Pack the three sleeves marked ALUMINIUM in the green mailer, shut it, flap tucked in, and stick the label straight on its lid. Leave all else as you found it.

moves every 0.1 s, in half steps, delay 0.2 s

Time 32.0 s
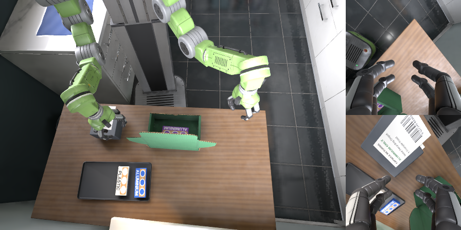C570 R422689305507599492575500566053t519466647i518535646m482534647r482466647e403661379 L556688321508599489559486421038t518527647i518473647m482473647r482527647e510659385

R485500398498534501500
R502498397497534500500
R522500398496532501500
R535502402496532501500
R556506414496534501500
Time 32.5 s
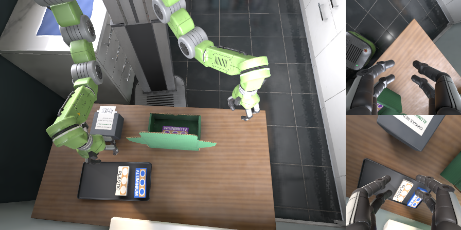C570 R417689278504599491591500540053t519466647i518535646m482534647r482466647e404659356 L556688321509599489559486420038t518527647i518473647m482473647r482527647e510659385

R572512427496536498500
R587520448496534498500
R594522468496532498500
R587522482494526500500
R569516489496520498500
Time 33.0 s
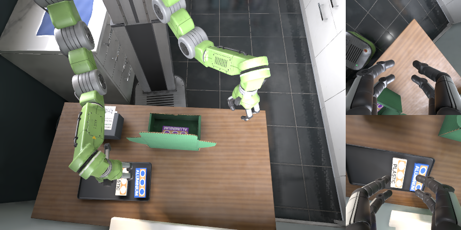C570 R435693259501599490599501511053t519466647i518535646m482534647r482466647e413650339 L556689321509599489559486420038t518527647i518473647m482473647r482527647e510659385

R539510496496512498500
R514502501
hold
Re499474498
hold
